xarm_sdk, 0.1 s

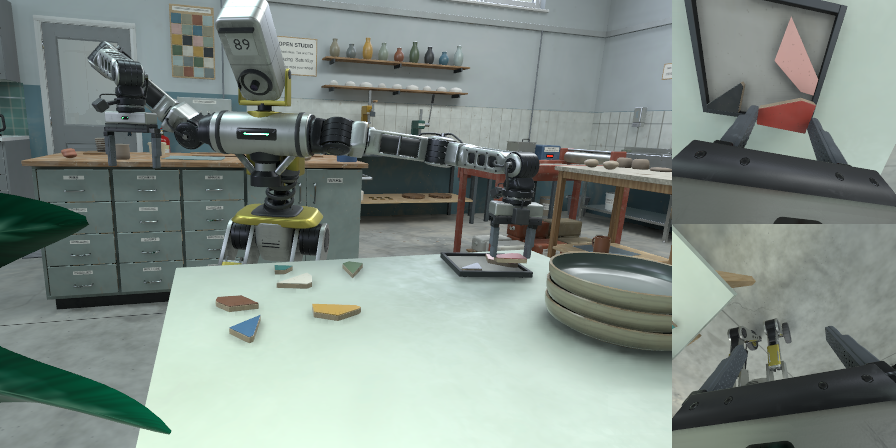R 325 -240 240, 0 0 -100, 0 -100 0, 110. L 238 686 59, 0 -1 -100, -16 99 -1, 70. Base. Camera 1323 450 341, -96 -17 -21, -18 98 3
right.set_servo_cartesian([324.7, -240.0, 240.1, -180.0, 0.0, 0.0])
right.set_gripper_position(850)
left.set_servo_cartesian([237.6, 685.9, 59.4, -179.7, 0.1, -170.6])
left.set_gripper_position(540)
base.move(0.0, 0.0, 0.0)

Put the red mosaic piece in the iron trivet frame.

right.set_servo_cartesian([324.7, -240.1, 240.0, -180.0, 0.0, 0.0])
left.set_servo_cartesian([236.3, 689.6, 51.5, -180.1, -0.2, -167.2])
left.set_gripper_position(471)
base.move(0.1, -0.1, 0.0)
